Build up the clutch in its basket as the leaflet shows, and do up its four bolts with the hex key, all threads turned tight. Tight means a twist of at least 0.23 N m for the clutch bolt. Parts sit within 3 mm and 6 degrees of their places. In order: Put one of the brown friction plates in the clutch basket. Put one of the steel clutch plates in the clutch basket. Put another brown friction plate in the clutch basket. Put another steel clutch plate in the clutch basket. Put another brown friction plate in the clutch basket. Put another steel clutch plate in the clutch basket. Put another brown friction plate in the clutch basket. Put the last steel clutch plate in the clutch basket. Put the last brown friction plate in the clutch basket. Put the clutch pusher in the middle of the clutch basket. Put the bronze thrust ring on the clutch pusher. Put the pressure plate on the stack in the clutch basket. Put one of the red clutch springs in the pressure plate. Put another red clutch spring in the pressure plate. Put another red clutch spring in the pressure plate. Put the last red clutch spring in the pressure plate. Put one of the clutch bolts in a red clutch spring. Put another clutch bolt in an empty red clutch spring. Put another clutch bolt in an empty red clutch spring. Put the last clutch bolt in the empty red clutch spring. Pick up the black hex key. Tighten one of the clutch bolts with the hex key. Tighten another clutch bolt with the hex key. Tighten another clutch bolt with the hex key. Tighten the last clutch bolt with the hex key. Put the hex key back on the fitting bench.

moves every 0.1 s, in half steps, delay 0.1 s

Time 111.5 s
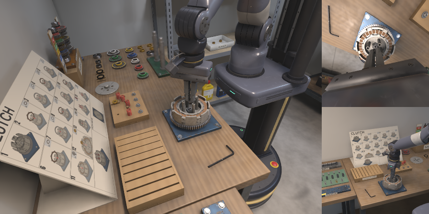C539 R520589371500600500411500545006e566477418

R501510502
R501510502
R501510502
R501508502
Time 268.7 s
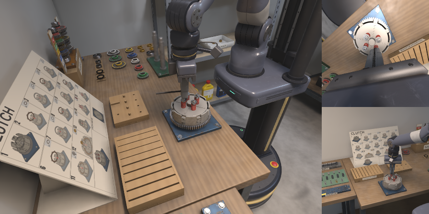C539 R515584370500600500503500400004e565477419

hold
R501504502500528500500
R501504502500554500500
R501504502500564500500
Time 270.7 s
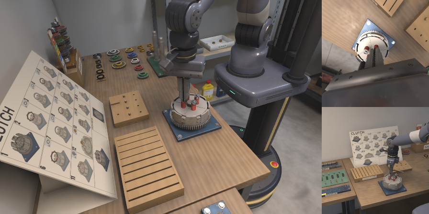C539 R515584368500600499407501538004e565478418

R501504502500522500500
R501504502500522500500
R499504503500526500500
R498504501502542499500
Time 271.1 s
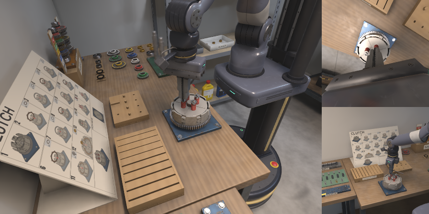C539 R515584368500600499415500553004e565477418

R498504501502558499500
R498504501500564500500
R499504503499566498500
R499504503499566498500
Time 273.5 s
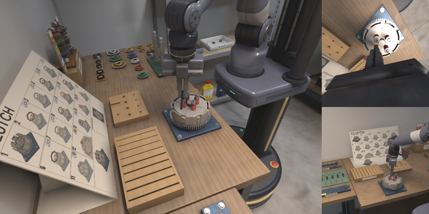C539 R514584370500600500596500474004e565477419

R504504502499562498500
R504504502502540499500
hold
hold
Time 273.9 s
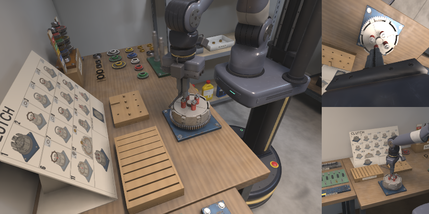C539 R514584370500600500585500447004e565477418

hold
R501484502499462498500
R501468502500420500500
R503472501500396500500
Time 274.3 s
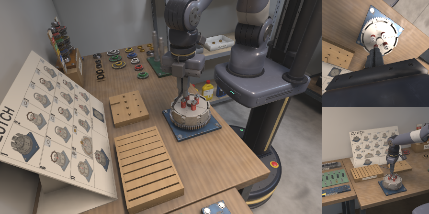C539 R514581370500600500596500474004e566477420

R507490500500386500500
R506500501500380500500
R501502502500378500500
R501502502500380500500
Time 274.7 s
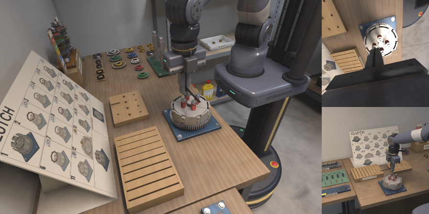C539 R515580370500600500582500557004e567476420

R501502502500380500500
R501502502498380501500
R499502503498380501500
R499500503501380502500
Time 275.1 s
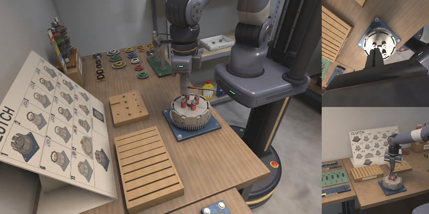C539 R515581370500600499506501600004e567476420

R501500502501380502500
R501500502500380500500
R499502503500382500500
R499502503501380502500
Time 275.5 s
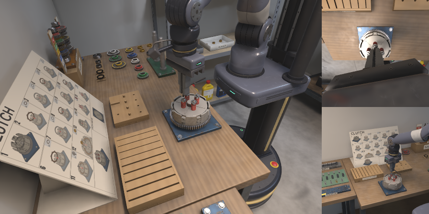C539 R515581370500600500426501567004e566477420

R501500502501380502500
R501500502500378500500
R500500500500378500500
R501502502500380500500
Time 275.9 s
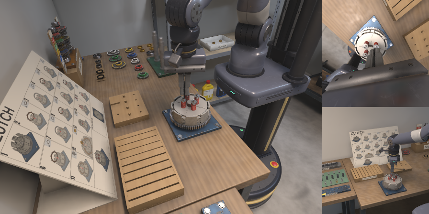C539 R515582370500600500401500484004e566477419

R501502502501380502500
R499500503498380501500
R501500502498382501500
R501504502501380502500
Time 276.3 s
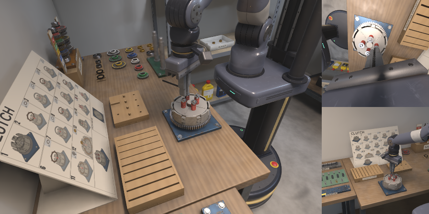C539 R515582370500600500451500413004e566477419

R501506502501388502500
R499510503500430500500
R499512503
R501508502500496500500
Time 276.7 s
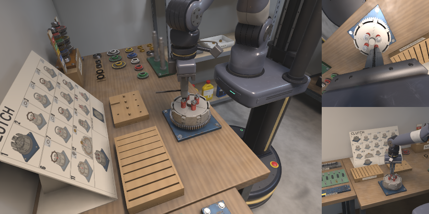C539 R515584370500600500503500400004e565477418

hold
hold
R501504502500528500500
R503504501499554498500
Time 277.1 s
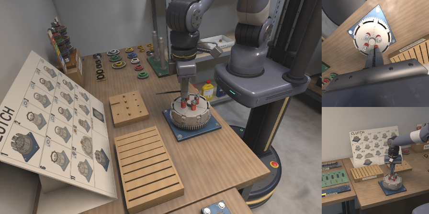C539 R515584370500600500496500400004e565477418

R503504501499564498500
R502504499500566500500
R502504499500566500500
R500504500500566500500
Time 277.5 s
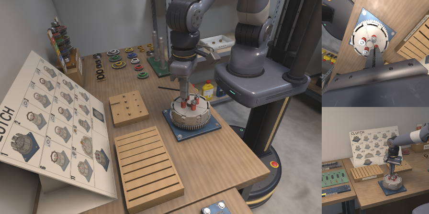C539 R515584369500600500451500413004e565477418

R500504500499566498500
R500504500499566498500
R500504500500566500500
R500504500500566500500
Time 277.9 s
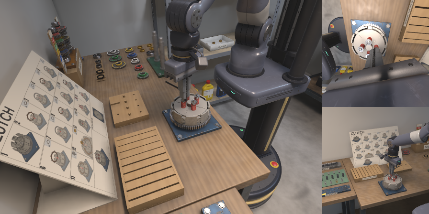C539 R515584369500600500416500446004e565477418

R500504500500566500500
R500504500500566500500
R500504500500566500500
R500504500499566498500
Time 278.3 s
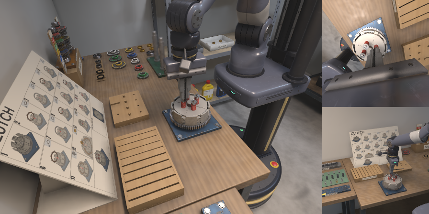C539 R515584369500600500400500491004e565477418

R500504500499566498500
R498504501499566498500
R498504501500566500500
R498504501500566500500
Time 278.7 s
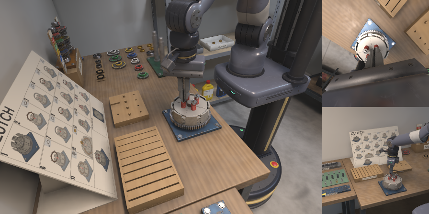C539 R515584368500600500408500539004e565478418

R498504501500566500500
R499504503499566498500
R499504503499566498500
R499504503500566500500
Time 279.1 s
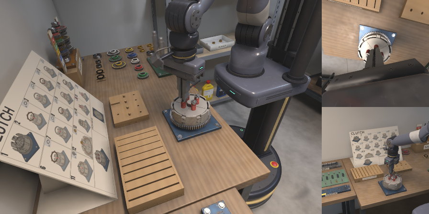C539 R514584368500600499436501577004e565478418

R499504503502566499500
R499504503501566497500
R499504503499566498500
R499504503500566500500
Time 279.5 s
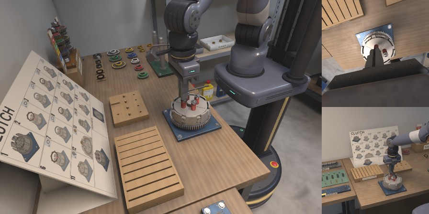C539 R514584369500600500479500598004e564478418

R499504503500566500500
R499504503500566500500
R500504504500566500500
R500504504499566498500
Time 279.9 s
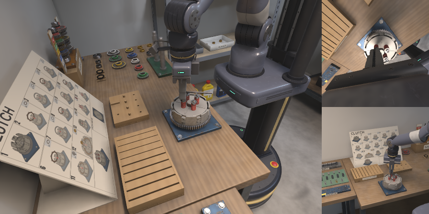C539 R514584369500600500527500596004e564478418

R500504504499566498500
R500504504500566500500
R500504504500566500500
R500504504499566498500
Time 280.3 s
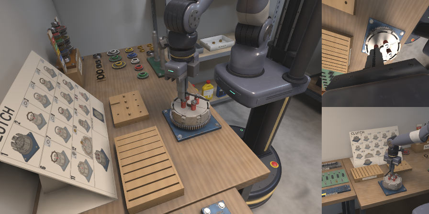C539 R514584369500600500568501573004e565478418

R500504504499566498500
R502504503500566500500
R502504503502566499500
R502504503501566497500
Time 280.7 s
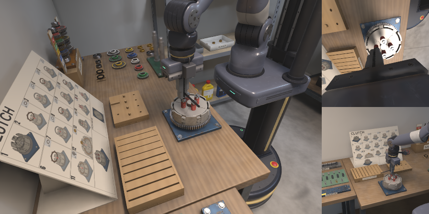C539 R514584370500600500594500533004e565478418

R502504503499566498500
R502504503500566500500
R502504503500566500500
R504504502500566500500
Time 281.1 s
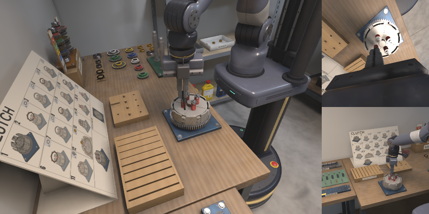C539 R514584370500600500599500486004e565477418

R504504502500566500500
R504504502499562498500
R504504502499540498500
hold
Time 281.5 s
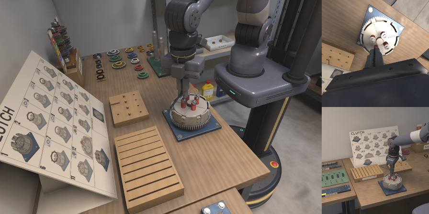C539 R514584370500600499585500448004e565477418

hold
R501484502500462500500
R501468502500420500500
R503472501500396500500
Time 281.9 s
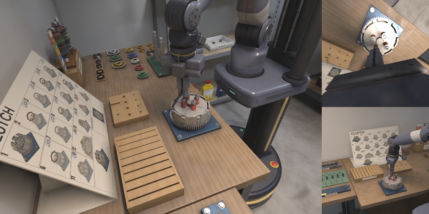C539 R514581370500600500596500474004e566477420

R506490501501386502500
R506502501501380502500
R503502501500380500500
R501502502500380500500
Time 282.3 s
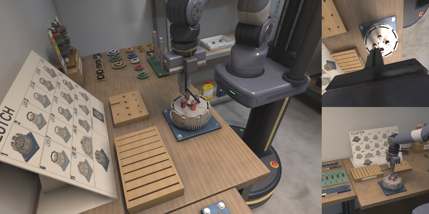C539 R515580370500600500582500557004e567476420

R499500503500380500500
R501500502500380500500
R501502502500382500500
R501502502501380502500
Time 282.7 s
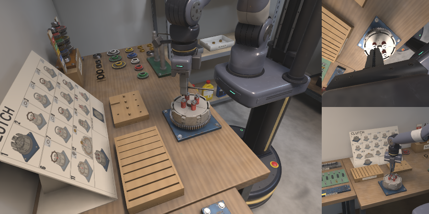C539 R515581370500600500506500600004e567476420

R499500503501380502500
R501500502500378500500
R501502502500380500500
R499502503500382500500
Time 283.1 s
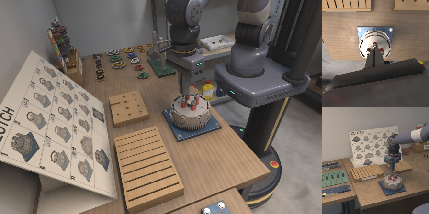C539 R515581370500600500426500567004e566477420

R499500503500380500500
R501500502500380500500
R501502502499380503500
R501502502499380503500
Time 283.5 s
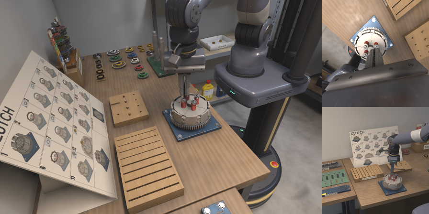C539 R515582370500600500401500484004e566477419

R501500502501378502500
R501500502500380500500
R498502501500380500500
R499504503500380500500
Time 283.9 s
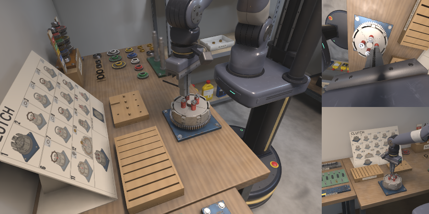C539 R515582370500600500451500413004e566477419

R501506502501388502500
R501510502498430501500
R501512502500474500500
R499508503500496500500
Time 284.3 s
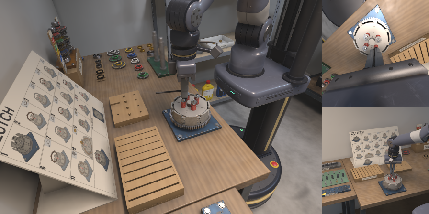C539 R515584370500600500503500400004e565477418

hold
hold
R501504502500528500500
R503504501500554500500
R503504501500564500500
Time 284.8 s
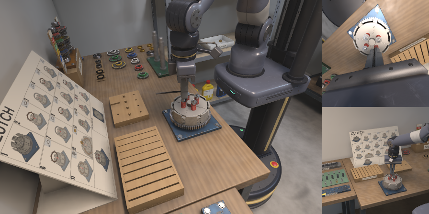C539 R515584370500600500490500400004e565477418

R502504499500566500500
R502504499499566498500
R500504500499566498500
R500504500500566500500
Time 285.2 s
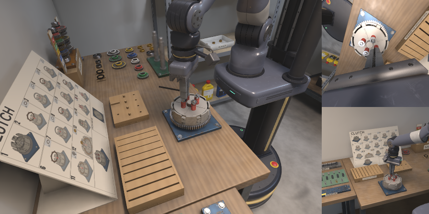C539 R515584369500600500446500416004e565477418

R500504500500568500500
R500504500500568500500
R500504500499566498500
R500504500500566500500
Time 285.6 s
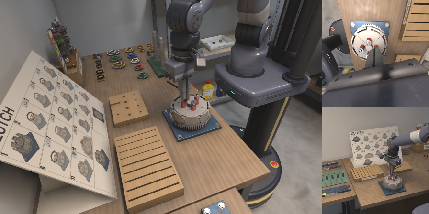C539 R515584369500600500413500451004e565477418

R500504500500566500500
R500504500500566500500
R500504500499566498500
R500504500499566498500
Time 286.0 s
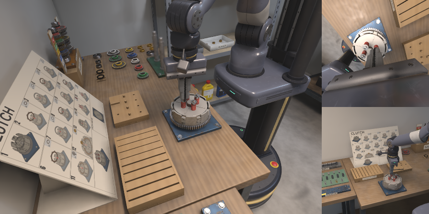C539 R515585369500600500400500497004e565477418

R500504500499566498500
R500504500500566500500
R498504501500566500500
R499504503499566498500
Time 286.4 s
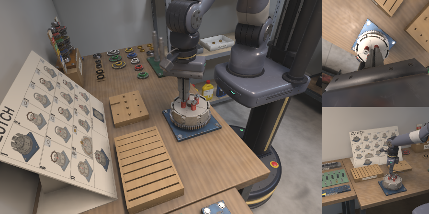C539 R515585368499600500410500544004e565478418

R499504503499566498500
R499504503500566500500
R499504503502566499500
R499504503499566498500
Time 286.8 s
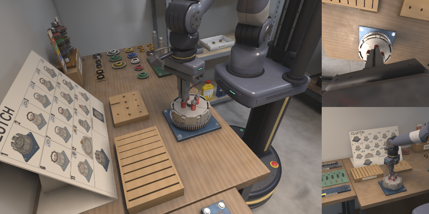C539 R514585368499600500441500580004e565478417

R499504503499566498500
R499504503500566500500
R499504503500568500500
R499504503499566498500
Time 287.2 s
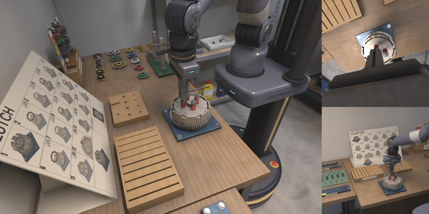C539 R514585369500600500485500599004e565478418

R499504503499566498500
R499504503499566498500
R500504504500566500500
R500504504500566500500
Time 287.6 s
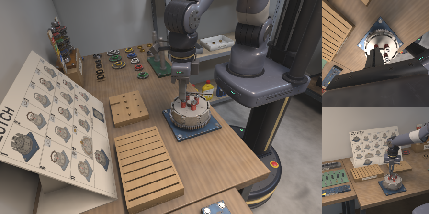C539 R514585369500600499532501595004e564478418

R500504504499566498500
R500504504499566498500
R500504504502566499500
R500504504502566499500
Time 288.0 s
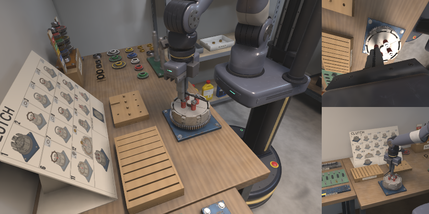C539 R514585369500600499573501569004e564478418

R502504503499566498500
R503504505499566498500
R503504505500566500500
R503504505500566500500
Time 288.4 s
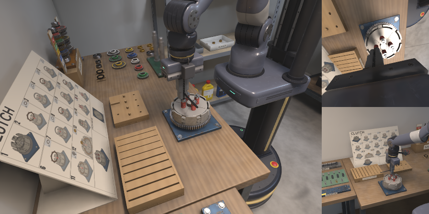C539 R514585370500600500596500527004e565478418

R502504503500566500500
R504504502501566497500
R504504502499566498500
R504504502499566498500
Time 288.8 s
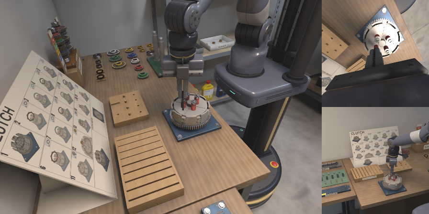C539 R514585370500600500598500480004e565477418

R504504502500562500500
R504504502500540500500
hold
R501504502499504498500
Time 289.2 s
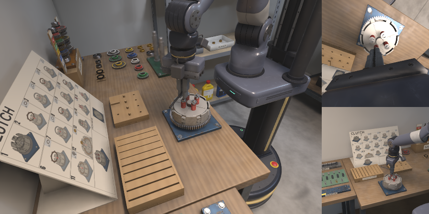C539 R514585370499600500585500447004e565477418

hold
R501500502500494500500
R501484502500462500500
R501468502500424500500
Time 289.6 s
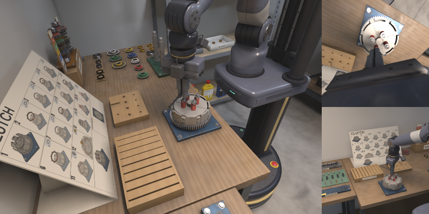C539 R514584370500600500588500452004e565477419

R503474501500398500500
R507490500501386502500
R506500501501380502500
R504502502500380500500
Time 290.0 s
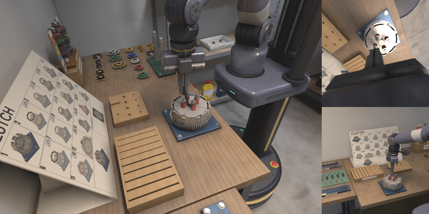C539 R515580370500600500596500527004e567476420

R501502502500382500500
R499502503500380500500
R499500503500380500500
R501500502500378500500
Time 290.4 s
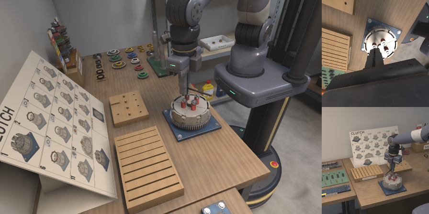C539 R515581370500600500540500592004e567476420

R501500502501378502500
R501502502501380502500
R501502502500380500500
R501502502500380500500
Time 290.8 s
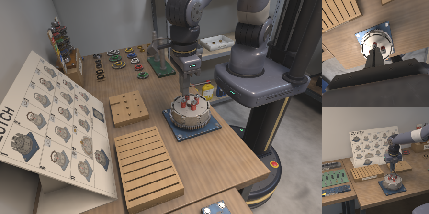C539 R515581370500600500452500588004e566477420

R498500501500382500500
R498500501500380500500
R499500503501378502500
R501502502499380503500
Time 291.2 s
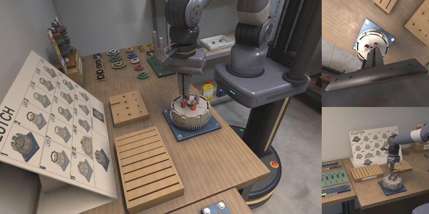C539 R515582370501600500402501518004e566477419

R501502502498380501500
R501500502500380500500
R501500502501378502500
R501502502501380502500
